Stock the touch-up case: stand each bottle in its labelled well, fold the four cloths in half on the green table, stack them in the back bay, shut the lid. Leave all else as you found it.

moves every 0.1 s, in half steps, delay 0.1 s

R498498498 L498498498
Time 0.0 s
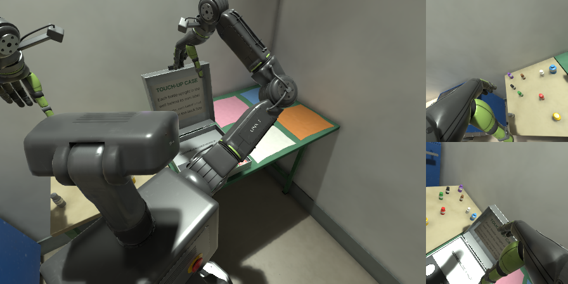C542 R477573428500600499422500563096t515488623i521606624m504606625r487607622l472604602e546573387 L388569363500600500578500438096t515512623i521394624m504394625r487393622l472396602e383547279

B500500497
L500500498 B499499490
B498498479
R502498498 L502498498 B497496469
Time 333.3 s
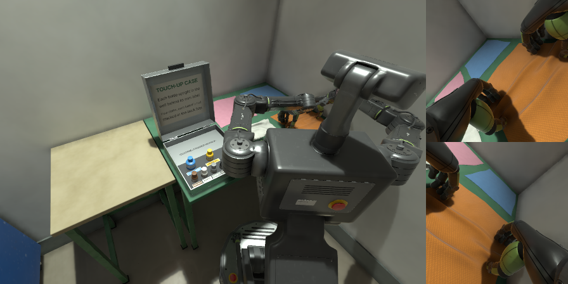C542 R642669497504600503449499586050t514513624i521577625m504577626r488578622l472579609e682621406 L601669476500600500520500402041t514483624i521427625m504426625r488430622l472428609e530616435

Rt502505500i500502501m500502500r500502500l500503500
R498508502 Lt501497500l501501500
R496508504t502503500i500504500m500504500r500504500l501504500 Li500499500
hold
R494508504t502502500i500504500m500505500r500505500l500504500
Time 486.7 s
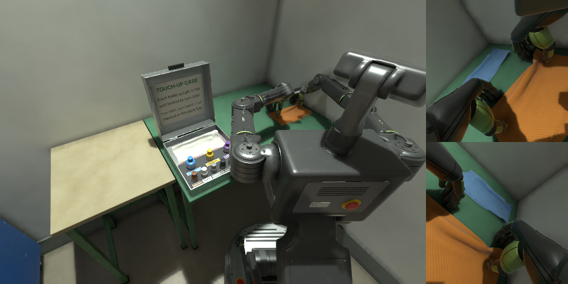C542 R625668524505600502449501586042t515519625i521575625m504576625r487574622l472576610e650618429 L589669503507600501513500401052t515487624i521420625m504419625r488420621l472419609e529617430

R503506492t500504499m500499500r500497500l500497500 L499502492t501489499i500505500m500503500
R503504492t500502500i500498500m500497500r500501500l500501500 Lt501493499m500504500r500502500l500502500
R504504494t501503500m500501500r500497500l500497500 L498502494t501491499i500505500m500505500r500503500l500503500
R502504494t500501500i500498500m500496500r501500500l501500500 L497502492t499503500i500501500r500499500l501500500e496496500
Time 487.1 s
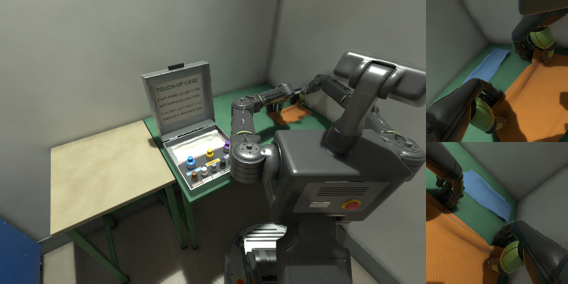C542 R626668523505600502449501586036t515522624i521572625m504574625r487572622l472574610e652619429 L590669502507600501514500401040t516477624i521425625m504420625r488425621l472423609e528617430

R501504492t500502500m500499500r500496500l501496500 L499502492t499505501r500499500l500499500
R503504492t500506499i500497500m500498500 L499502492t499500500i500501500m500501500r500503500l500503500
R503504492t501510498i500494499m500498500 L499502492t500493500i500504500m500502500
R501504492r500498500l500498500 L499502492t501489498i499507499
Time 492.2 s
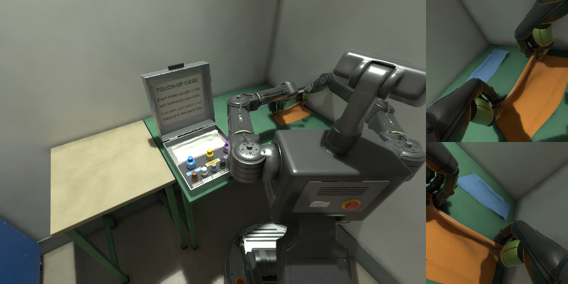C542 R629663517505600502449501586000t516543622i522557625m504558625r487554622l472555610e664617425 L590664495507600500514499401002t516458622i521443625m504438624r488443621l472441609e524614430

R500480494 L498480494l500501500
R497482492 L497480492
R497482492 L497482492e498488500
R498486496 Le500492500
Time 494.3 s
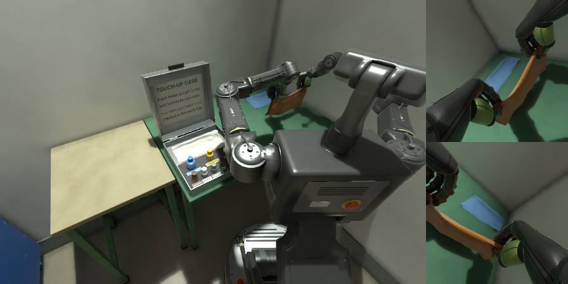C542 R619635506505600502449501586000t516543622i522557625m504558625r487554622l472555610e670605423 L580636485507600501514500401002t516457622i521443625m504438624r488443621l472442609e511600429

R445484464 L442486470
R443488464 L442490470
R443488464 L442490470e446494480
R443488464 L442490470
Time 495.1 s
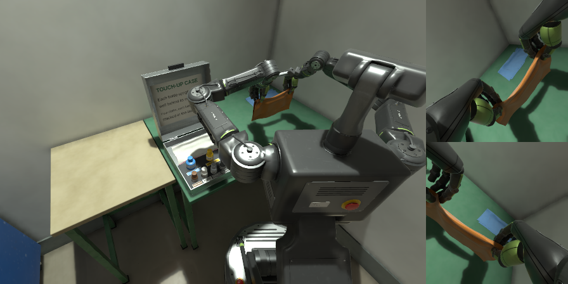C542 R595630492505600502449500586000t516543622i522557625m504558625r487554622l472555610e665601425 L555631472507600501513500401002t516457622i520443625m504438624r488443621l472442609e485599420

R445492464 L442492470
R447492462498502502500 L444492470500502502500
R447494462498504502500 L446494472500504502500
R449494464500504502500 L446494472500506502500
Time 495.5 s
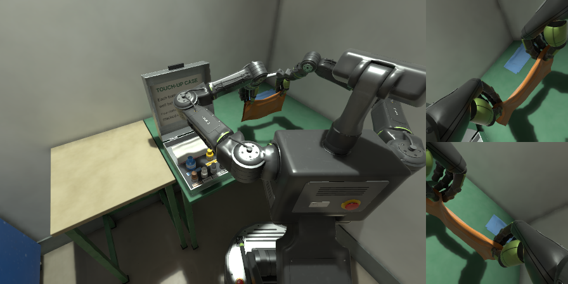C542 R583629484505600502450501587000t516543622i522557625m504558625r487554622l472555610e659598427 L542629466507600501512500401002t516457622i520443625m504438624r488443621l472442609e474600412

R447496462500504502500 L446494472498506502500e452500453
R447496462498506502500 L446496472498506502500
R449496462498506502500 L446496472500504502500
R451496462500506502500 L446496472500504502500
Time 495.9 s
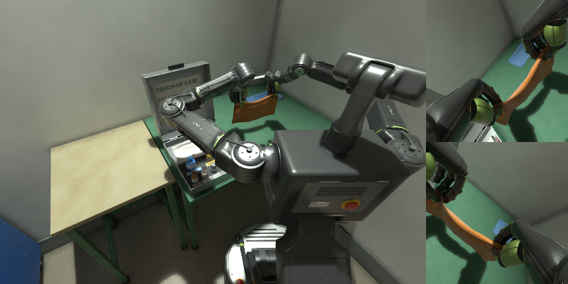C542 R571628476503600501453500588000t516543622i522557625m504558625r487554622l472555610e652597429 L530629460506600500508500400002t516457622i520443625m504438624r488443621l472442609e463601402

R451496462500504502500e460486505 L446498470500506502500
R449496462498504502500 L446498470500506502500
R449498460498506502500 L446496472500506502500
R449498462500506502500 L446496472498506502500
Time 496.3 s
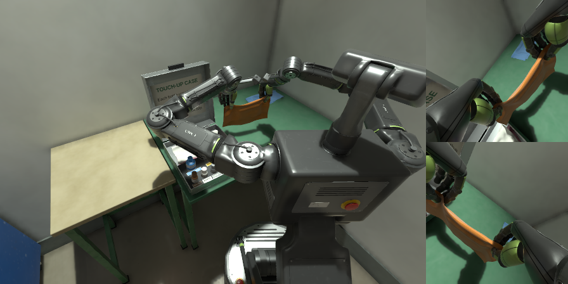C542 R559628468502600501457500590000t516543622i522557625m504558625r487554622l472555610e644594430 L517629454504600500504500400002t516457622i520443625m504438624r488443621l472442609e455603390

R451496462500504502500 L448496472498506502500
R453496461498504502500 L448496474500504502500
R453496465500506502500 L450498474500504504500
R462498471 L460498477500504502500
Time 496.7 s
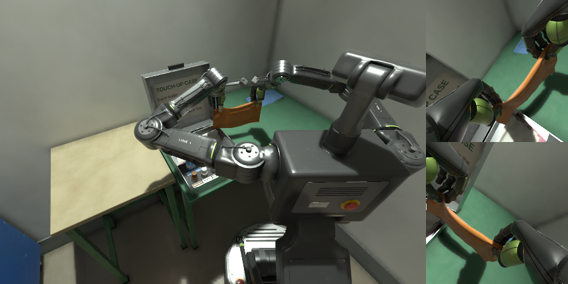C542 R548628460501600500460500592000t516543622i522557625m504558625r487554622l472555610e634593430 L505628449503600500500500400002t516457622i520443625m504438624r488443621l472442609e449605377

R474498478500502500500 L471496484
R489498489 L487496491500502502500
R500498496
hold
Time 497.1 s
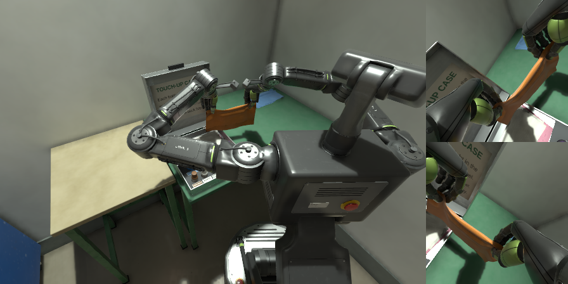C542 R541628456501600500463500593000t516543622i522557625m504558625r487554622l472555610e627592430 L498628445502600500498500400002t516457622i520443625m504438624r488443621l472442609e446605370

R502498498
L500498498
hold
R504498498 L502498498
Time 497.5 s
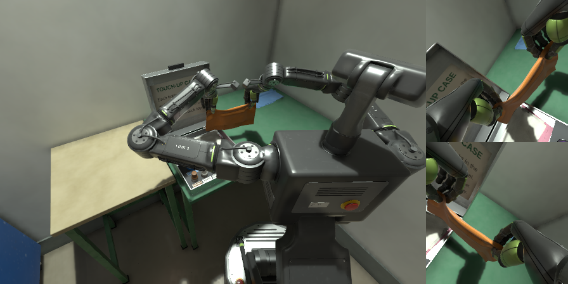C542 R541628456501600500463500593000t516543622i522557625m504558625r487554622l472555610e627592430 L498628445501600500498500400002t516457622i520443625m504438624r488443621l472442609e446605369

hold
R504498498
hold
hold
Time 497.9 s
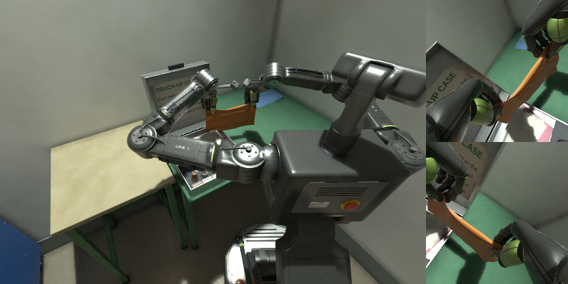C542 R541628456501600500463500593000t516543622i522557625m504558625r487554622l472555610e627592430 L498628445502600500498500400002t516457622i520443625m504438624r488443621l472442609e446605369

hold
B500500501
B498500509
B496500525
B493500541
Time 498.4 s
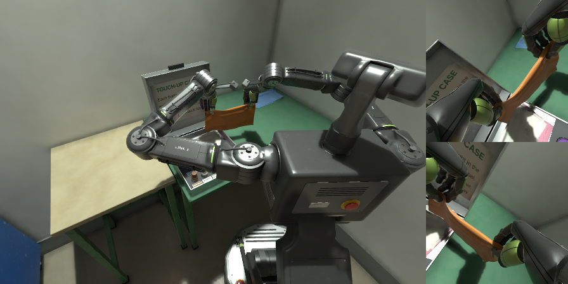C542 R539628455501600500461500592000t516543622i522557625m504558625r487554622l472555610e626592430 L496629444501600500500500400002t516457622i520443625m504438624r488443621l472442609e446605368

B490500554
B489499562
B489499565
B489500561
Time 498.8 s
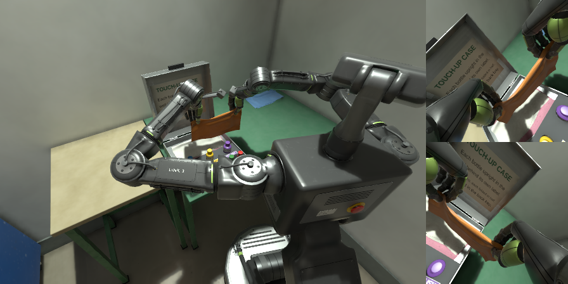C542 R521628441501600501446500584000t516543622i522557625m504558625r487554622l472555610e612592433 L480628423502600500517500401002t516457622i520443625m504438624r488443621l472442609e444605343

B491500552
B493500540
B496500524
hold
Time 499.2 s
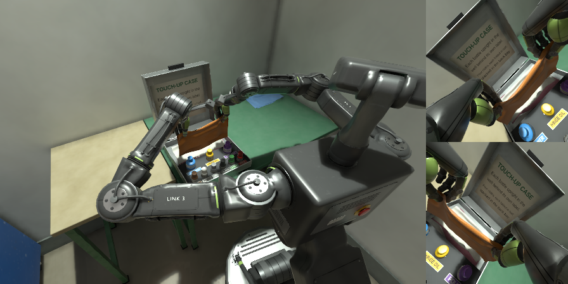C542 R507628428501600501434500575000t516543622i522557625m504558625r487554622l472555610e597592433 L469628404502600501531500405002t516457622i520443625m504438624r488443621l472442609e446605318

hold
hold
hold
hold
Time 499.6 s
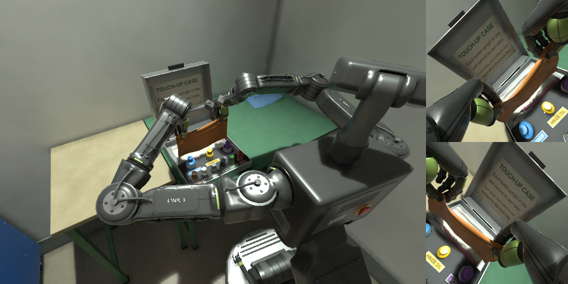C542 R507628428501600500434500575000t516543622i522557625m504558625r487554622l472555610e596592433 L469628404501600500531500405002t516457622i520443625m504438624r488443621l472442609e446605315

hold
hold
hold
hold
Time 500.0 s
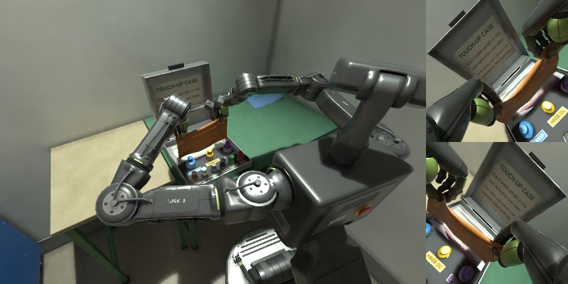C542 R507628428501600501434500575000t516543622i522557625m504558625r487554622l472555610e596592433 L469628404501600501531500405002t516457622i520443625m504438624r488443621l472442609e446605315

hold
hold
hold
hold
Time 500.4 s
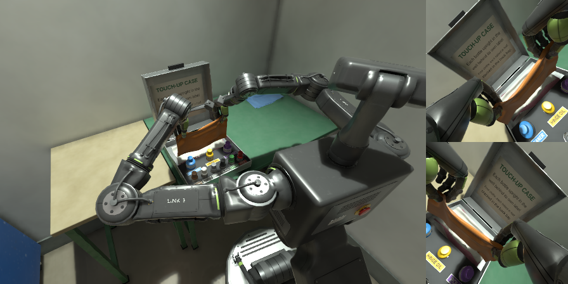C542 R507628428501600501434500575000t516543622i522557625m504558625r487554622l472555610e596592433 L469628404501600501531500405002t516457622i520443625m504438624r488443621l472442609e446605315

hold
hold
R502510500 L502510500
R502524500498500500500 L502524500498500500500
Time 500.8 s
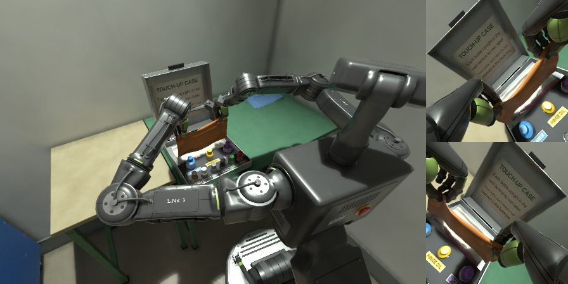C542 R507628428500600501434500575000t516543622i522557625m504558625r487554622l472555610e596592433 L469629404501600501531500405002t516457622i520443625m504438624r488443621l472442609e446605315

R502534500498502498500 L502532500
R502536500498502498500 L502534502498502498500
R502536498 L502536502498502498500
R502536500498500500500 L500536502498500500500
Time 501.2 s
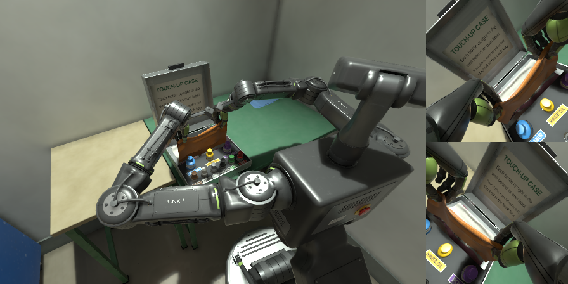C542 R507636428502600499434502576000t516543622i522557625m504558625r487554622l472555610e596596433 L469636404502600499530498405002t516457622i520443625m504438624r488443621l472442609e446607314

R500532504 L498532504
R499526508 L497526508
R495520512 L495520510
R493516515502502502500 L493516515502500500500
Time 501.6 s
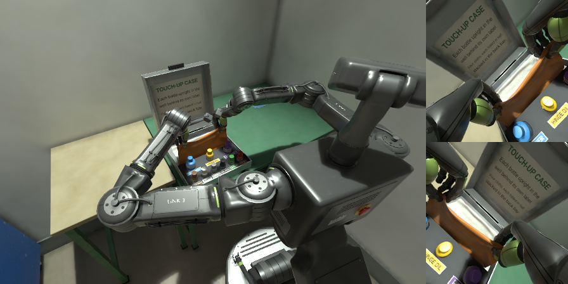C542 R506643430502600498434503575000t516543622i522557625m504558625r487554622l472555610e596601434 L468644406502600498531497405002t516457622i520443625m504438624r488443621l472442609e446608314

R493512517 L491512517504500502500
R491512517502500502500 L491512517
R491512517502500504500 L491510517504500502500
R491510519502500504500 L491510519
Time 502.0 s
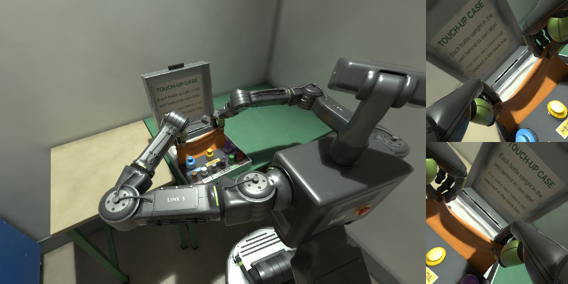C542 R504647434501600500435501576000t516543622i522557625m504558625r487554622l472555610e595603434 L466647410502600500531499405002t516457622i520443625m504438624r488443621l472442609e446609316

R491510519504500504500 L491510517504500502500
R491512517e492504497 L491512517
R491514515502500502500e492504497 L493514517504500502500
R493514517502500502500e496508498 L493514517
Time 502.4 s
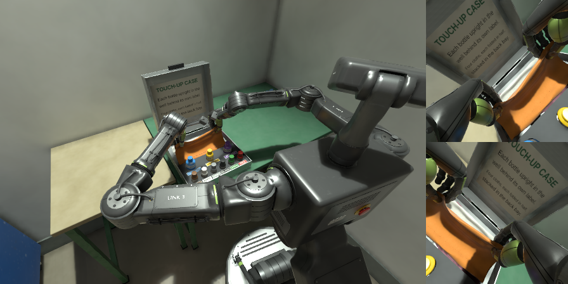C542 R501650438499600502435498576000t516543622i522557625m504558625r487554622l472555610e594605434 L463650414501600502530502405002t516457622i520443625m504438624r488443621l472442609e446610317

R495514514502500504500e494510498 L493514515504500502500
R495516514504500504500 L493516513
R495518512 L495518510504500502500
R495518510502500504500 L495518510504500502500
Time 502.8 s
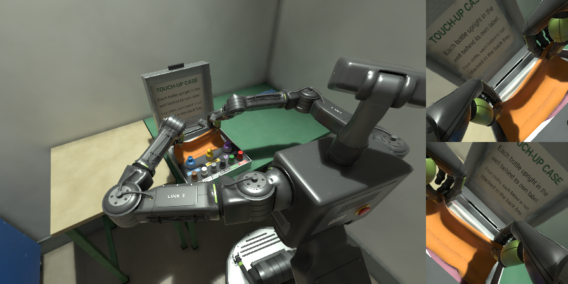C542 R499654442497600504435495576000t516543622i522557625m504558625r487554622l472555610e594607434 L461654417500600505530504405002t516457622i520443625m504438624r488443621l472442609e446612319

R495520508502500504500 L495520510504500502500
R497522508504500504500 L497520508504500502500
R497520508 L498520506504500502500
R498518506502500502500 L498518506
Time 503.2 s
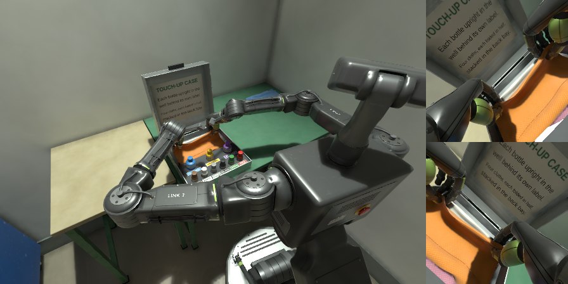C542 R497659444495600506435492576000t516543622i522557625m504558625r487554622l472555610e593610433 L460659420499600508530507405002t516457622i520443625m504438624r488443621l472442609e446613320

R500510502
L502502500
hold
hold
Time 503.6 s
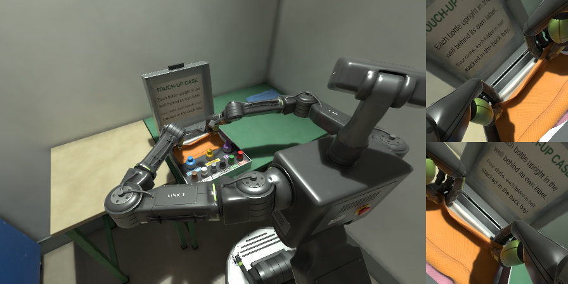C542 R497661445495600507435491576000t516543622i522557625m504558625r487554622l472555610e593612433 L459662421499600508530508405002t516457622i520443625m504438624r488443621l472442609e446614320

hold
L502496500
L504496502
R504498502 L504494502
hold
R502498500 L504496500
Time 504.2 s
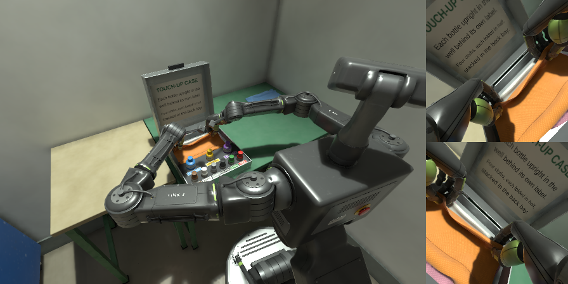C542 R497661445494600507435491576000t516543622i522557625m504558625r487554622l472555610e593612433 L460661421499600508530508405002t516457622i520443625m504438624r488443621l472442609e446614320

hold
hold
hold
R500496500502500502500 L502498502502500500500
R498496502504500504500 L500496504504500502500
